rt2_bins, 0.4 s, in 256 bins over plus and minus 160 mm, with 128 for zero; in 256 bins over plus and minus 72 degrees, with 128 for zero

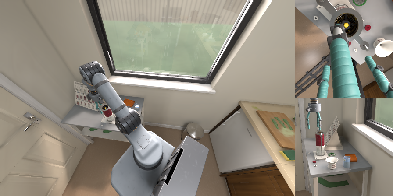R 610 -85 277, -1 0 -100, 47 -88 0, 96. Base. Camera -14 106 991, 40 -54 -75, -80 -60 0

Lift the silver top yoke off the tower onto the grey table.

0 155 114 122 128 128 128 63 128 128 128
